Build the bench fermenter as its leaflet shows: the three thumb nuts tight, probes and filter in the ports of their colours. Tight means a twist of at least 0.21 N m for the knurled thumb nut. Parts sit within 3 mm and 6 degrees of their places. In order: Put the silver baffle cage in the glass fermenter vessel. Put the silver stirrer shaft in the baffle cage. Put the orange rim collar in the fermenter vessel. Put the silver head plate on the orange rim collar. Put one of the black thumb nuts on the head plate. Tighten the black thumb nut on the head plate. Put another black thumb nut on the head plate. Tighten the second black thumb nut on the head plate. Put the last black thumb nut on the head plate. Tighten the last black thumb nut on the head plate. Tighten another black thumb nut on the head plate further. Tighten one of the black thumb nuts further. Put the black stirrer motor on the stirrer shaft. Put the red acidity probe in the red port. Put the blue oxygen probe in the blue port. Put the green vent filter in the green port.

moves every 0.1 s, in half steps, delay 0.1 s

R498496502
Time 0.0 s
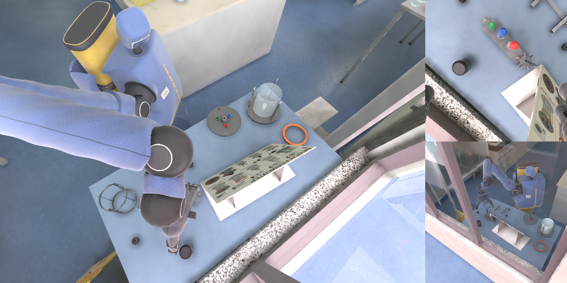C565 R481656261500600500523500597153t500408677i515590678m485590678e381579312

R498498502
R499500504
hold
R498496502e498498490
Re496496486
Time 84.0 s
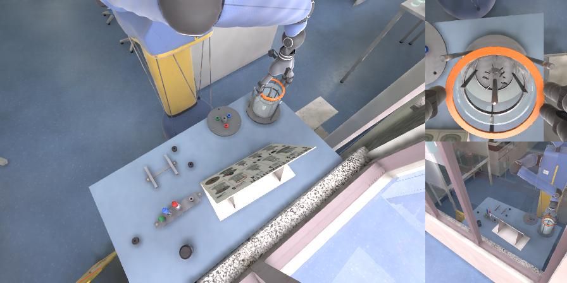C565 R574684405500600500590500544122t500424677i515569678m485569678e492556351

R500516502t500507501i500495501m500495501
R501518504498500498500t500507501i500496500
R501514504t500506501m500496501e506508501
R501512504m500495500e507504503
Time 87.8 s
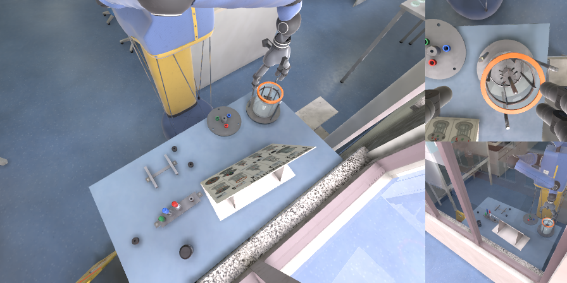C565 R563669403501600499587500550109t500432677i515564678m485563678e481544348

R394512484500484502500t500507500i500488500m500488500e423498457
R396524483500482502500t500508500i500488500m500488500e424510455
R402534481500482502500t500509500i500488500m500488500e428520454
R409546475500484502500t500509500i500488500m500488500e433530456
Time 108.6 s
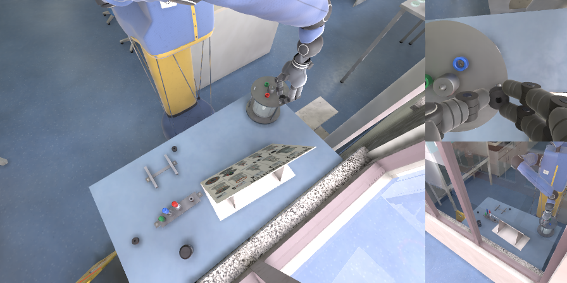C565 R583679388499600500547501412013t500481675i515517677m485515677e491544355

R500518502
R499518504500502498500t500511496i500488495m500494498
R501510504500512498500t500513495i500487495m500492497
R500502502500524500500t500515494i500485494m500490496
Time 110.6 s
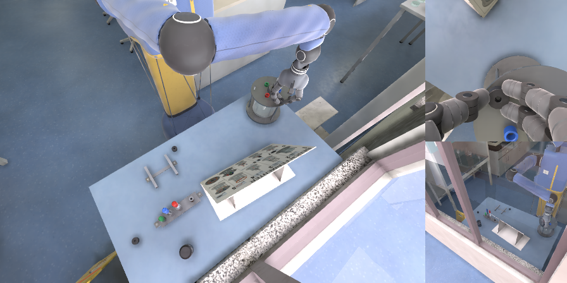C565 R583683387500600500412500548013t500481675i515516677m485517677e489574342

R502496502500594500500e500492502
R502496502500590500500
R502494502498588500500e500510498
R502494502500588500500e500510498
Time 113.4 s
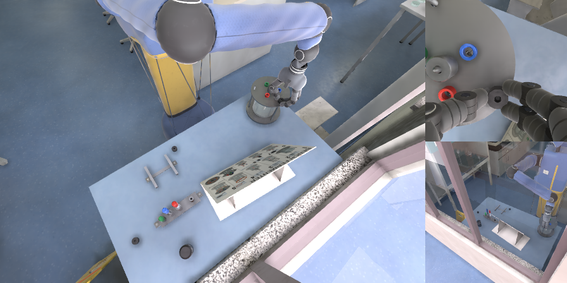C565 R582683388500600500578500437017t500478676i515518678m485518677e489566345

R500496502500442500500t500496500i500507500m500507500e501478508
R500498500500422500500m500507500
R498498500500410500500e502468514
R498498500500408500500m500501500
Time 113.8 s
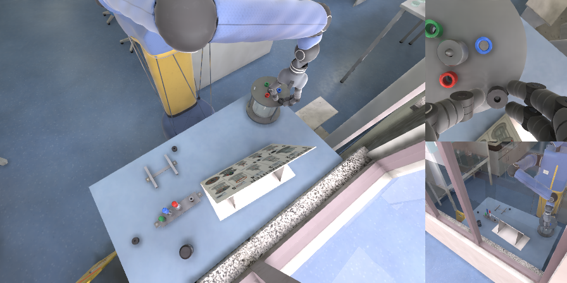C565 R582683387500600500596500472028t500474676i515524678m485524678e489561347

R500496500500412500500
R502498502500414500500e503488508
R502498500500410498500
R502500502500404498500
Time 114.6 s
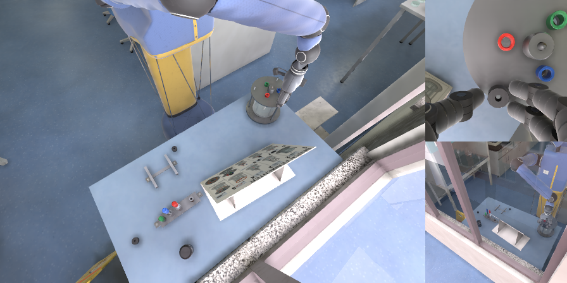C565 R583683387500600500534500594030t500473676i515525678m485526678e491546355

R502498502500398500500
R503498504500398500500e514462536
R503498504500396498500
R501498504500396498500
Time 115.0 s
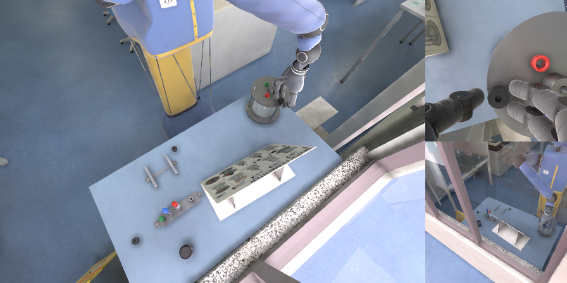C565 R583683386499600500469500595030t500473676i515525678m485526678e493539361

R503496504500394498500e516464540
R503498506500394500500
R501498506500394500500e517466546
R499498506500392498500
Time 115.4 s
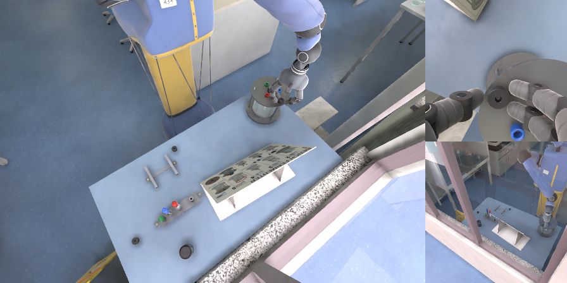C565 R583683387499600500406499535030t500473676i515525678m485526678e497528372

R499496504500394498500e515468546
R499498504500394500500
R499498504502392500500e520474552
R497498505502394500500
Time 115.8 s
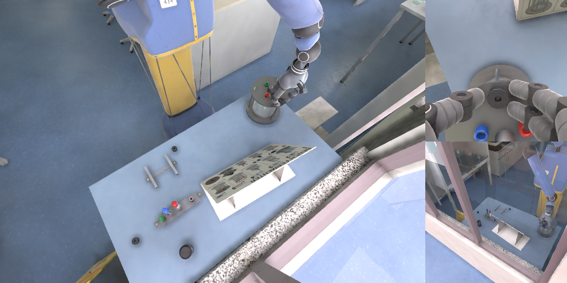C565 R583683387500600500406500467030t500473676i515525678m485526678e500522381

R497498505500394498500
R496498503500400498500
R496498503502410500500e513492530
R498496502502416500500e502504500
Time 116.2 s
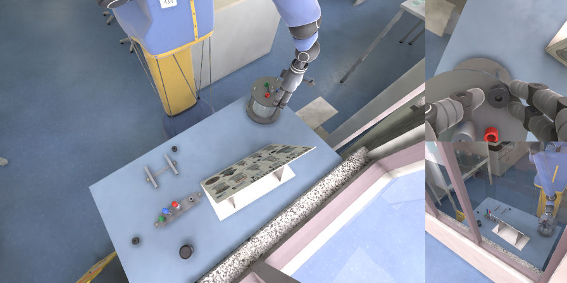C565 R583683388500600500464500407030t500473676i515526678m485526678e503516394

R498498502500418500500e501504494
R496498501500418498500e500506490
R496498503500418498500e498506490
R496498503500426500500e494514475
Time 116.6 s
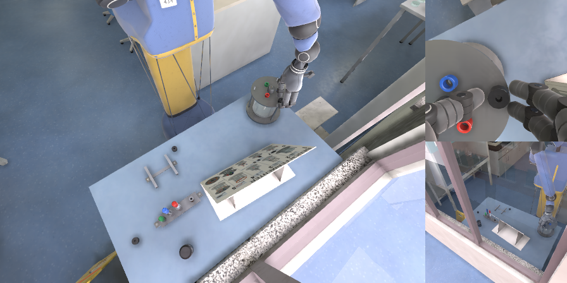C565 R583683388500600500518500402030t500473676i515526678m485526678e503516393

R498498502500442500500e493518465
R500498502500470500500
hold
hold
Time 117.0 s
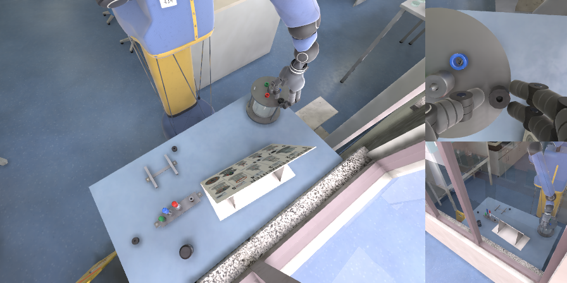C565 R582683388500600500556500417030t500473676i515526678m485526678e501517389

Rt500501501i500499501m500497500e498512484
R498496502500502500500t500504501i500496501m500494500e494516475
R500496502500504500500i500496500e494518473
R500496500500508500500t500505500i500494500m500494500e495520470
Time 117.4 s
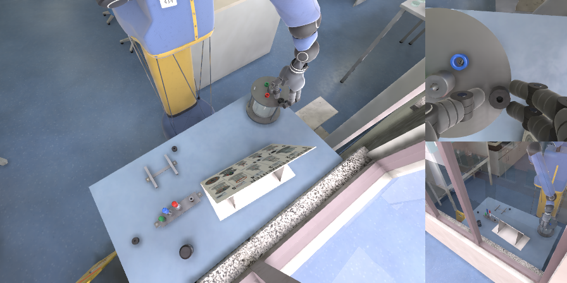C565 R582683388500600500556500417027t500475677i515525678m485523678e501518386

R500498502500516500500t500506500i500494500m500494500e492526461
R501498504500530500500t500506500i500499500m500499500e489534451
R501498506500562500500t500504498i500497498m500496498
R503498504498590500500t500510495i500491496m500490496
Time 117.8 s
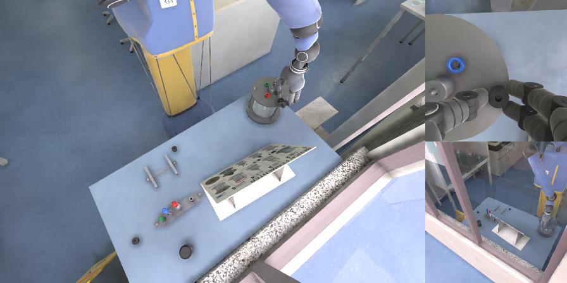C565 R582683388500600500545500411019t500479678i515521679m485520679e498523378

R504498501498602502500t500517492i500484494m500483493
R503496504500604502500t500519492i500484495m500484494
R503496504500604500500t500519492i500485495
R504496501498606500500
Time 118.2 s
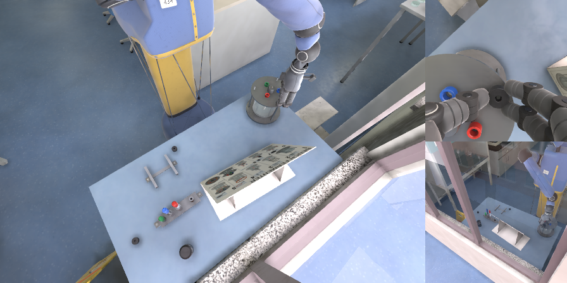C565 R583683388499600500475500403016t500480676i515520678m485518678e495531368

R504496501498606500500
R504496501500604500500e495546464
R502496500500604500500
R502496500500604500500
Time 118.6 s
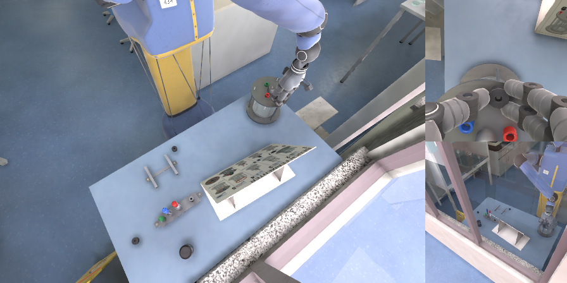C565 R583683388500600500414500449016t500481676i515519678m485518678e493540360

R502494500500604502500e496544472
R500494500500604502500
R500496500498602500500
R500494500498596500500e495538479
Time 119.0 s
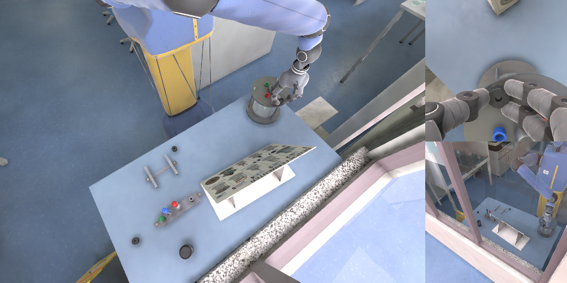C565 R583683387500600501403500524016t500481676i515519678m485518678e491550353

R500494500500590500500e498524488
R498494500500586500500e499516492
R498494502500590500500
R498494502500598502500e498536484
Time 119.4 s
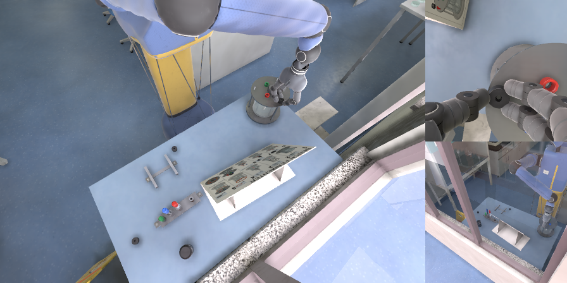C565 R583683387500600500441500580016t500481676i515519678m485518678e490555349

R498494502500600502500
R498494502500600500500e498536486
R499494504500600500500
R499494504500600500500
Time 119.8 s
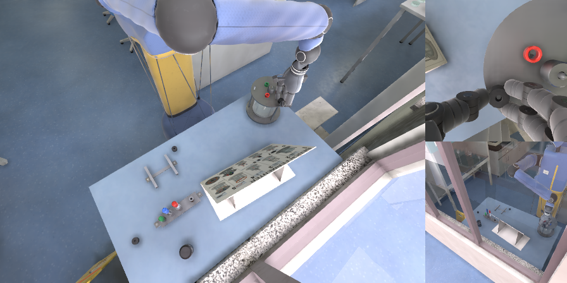C565 R582683386500600500510500599015t500481676i515520678m485518678e489563346

R499494504500600502500e500534490
R499494506500598502500
R501494506500598500500
R501494506500596500500e499532492
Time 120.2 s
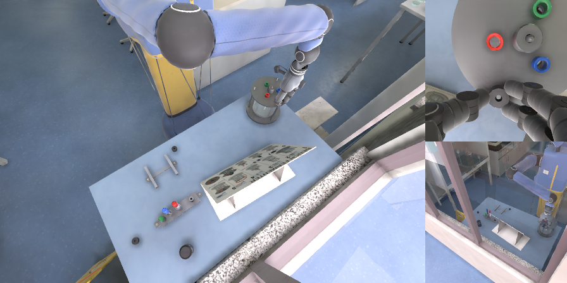C565 R582684386499600500575500566015t500481676i515519678m485518678e488570343

R501494506500596500500
R503494508500594500500
R503494506500590500500e505498503
R503494506500588502500e505480507
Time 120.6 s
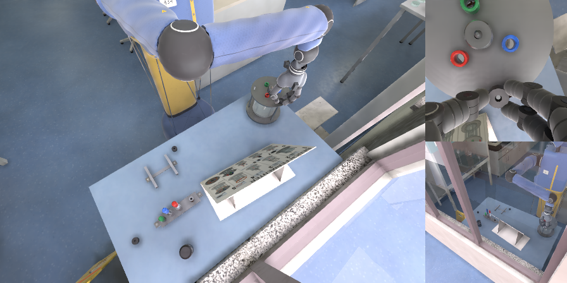C565 R582684387500600500600500501015t500480676i515519678m485517678e488577341

R503494508500580502500e506468511
R503494506500572500500e504450516
R503494506500550500500e504452516
R503494504500522500500
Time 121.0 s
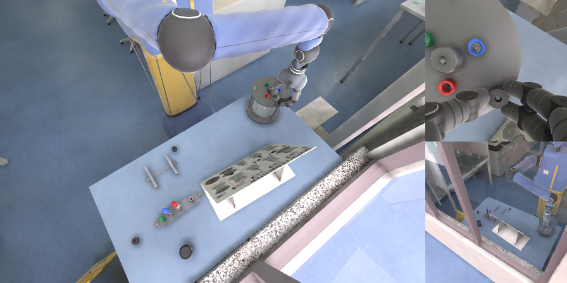C565 R582684387499600500583501444015t500480676i515518678m485517678e489570343

R503494504
hold
Rt500518492i500487495m500487495
Rt500509497i500494498m500494498
R503494504500496498500t500499500i500501500m500501500
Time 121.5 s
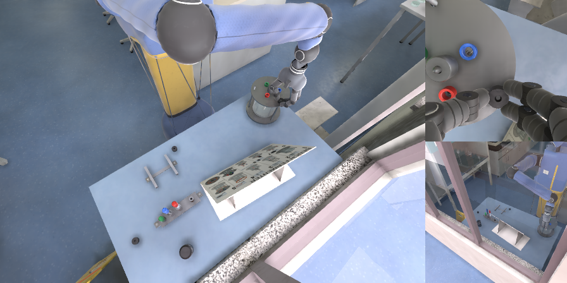C565 R582684388499600500577501436015t500480676i515518678m485517678e489567344

R503494504500492498500t500498500i500502500m500502500
R501494504500490500500t500498500i500503500m500503500
R501498504500476500500t500498500i500504500m500504500
R500500502500454500500t500495500i500505500m500507500e503484508
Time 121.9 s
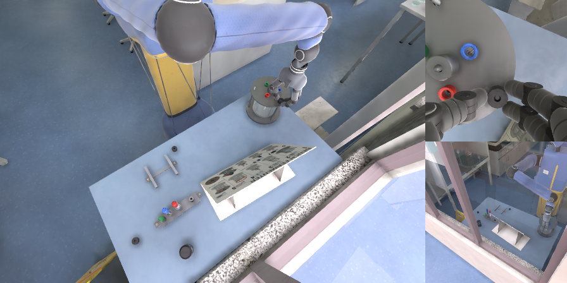C565 R582683388500600500579500439020t500477677i515520678m485520678e489566344

R498498500500430500500m500505500
R498496500500410500500t500498500
R498498500500402500500e504466516
R500500500500400500500i500501500
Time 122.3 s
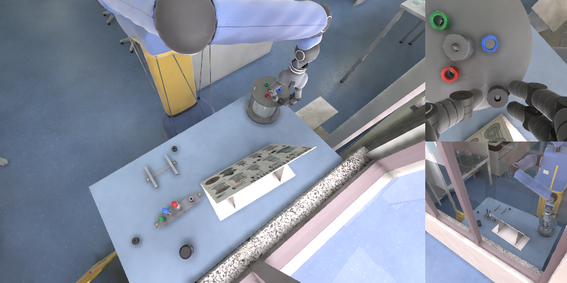C565 R582683387500600500599500484030t500473677i515525678m485525678e489561346

R502496502500398498500
R502498502500400498500e507466519
R502498500498400500500
R500498502500400500500
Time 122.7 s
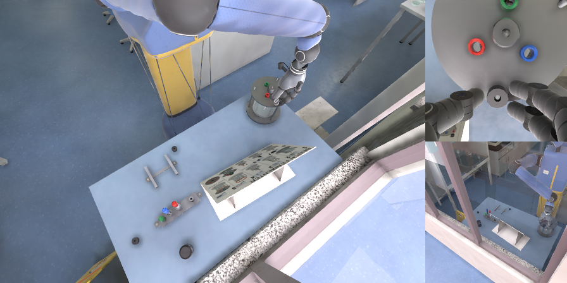C565 R582683387500600500583500555030t500473677i515526678m485526678e490553350

R502498502500400500500e508464525
R502498502500400498500
R503496504500400498500e511462531
R502496502500398500500
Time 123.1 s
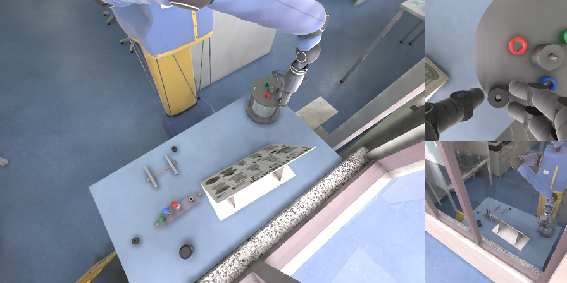C565 R583683387500600500514500599030t500473677i515526678m485526678e492542358

R503498504500398500500
R503498504500396500500e513466534
R501498504500396500500
R501498506500396498500e515462542
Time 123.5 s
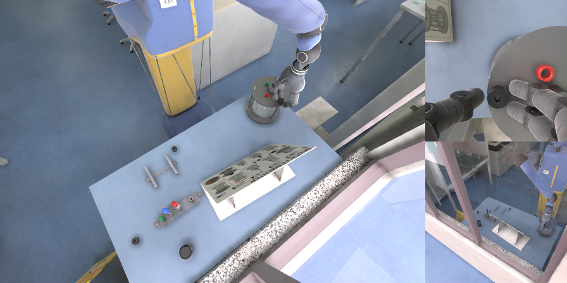C565 R583683386499600500440500580030t500473677i515526678m485526678e495534365

R501498506500394498500
R501496504500394498500
R501498504502396500500e517470544
R499498504502396500500
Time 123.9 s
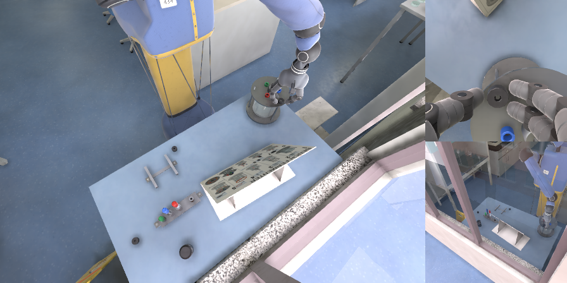C565 R583683387500600500403500524030t500473677i515526678m485526678e497527373

R499498506500394500500
R497498507500392498500e518474552
R499498504500392498500
R496498503502392500500
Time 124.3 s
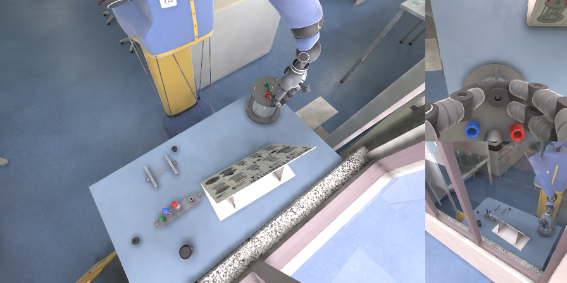C565 R583683388500600500415500447030t500473677i515526678m485526678e501520385

R496498503502394500500
R498496502500402498500e509494521
R498496502500412498500e501504494
R496498501502418500500e501506494
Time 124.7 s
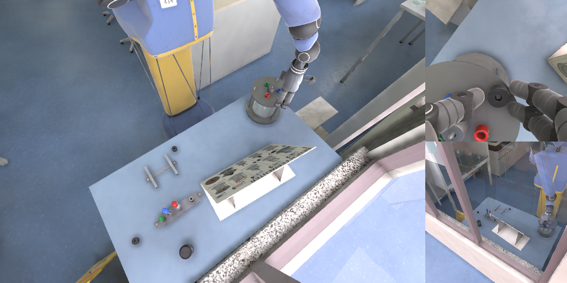C565 R583683388500600500477500403030t500473677i515526678m485526678e503516394

R496500501502418500500e501506494
R496498503500418500500e504504499
R496496503500422500500e501504496
R498498502500426500500e494512477
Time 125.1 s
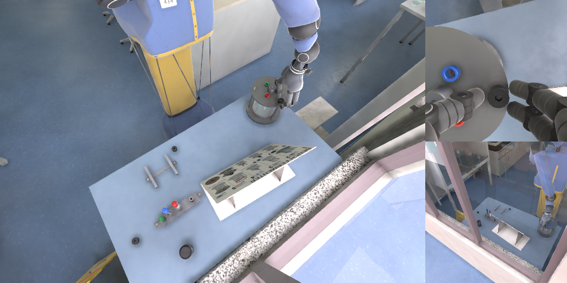C565 R582683388500600500544500410030t500473677i515526678m485526678e503515393

R498498502500446500500e493518467
R498498502500476500500
hold
R500496502
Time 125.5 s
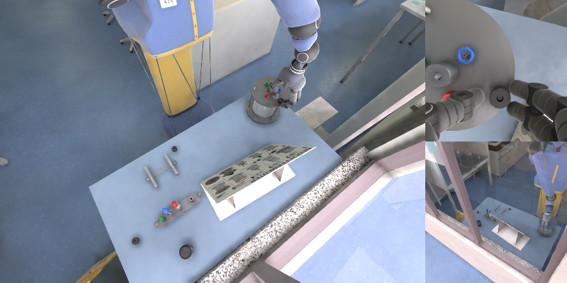C565 R582683388500600500570501428030t500473677i515526678m485526678e502517390

hold
hold
hold
R498500500
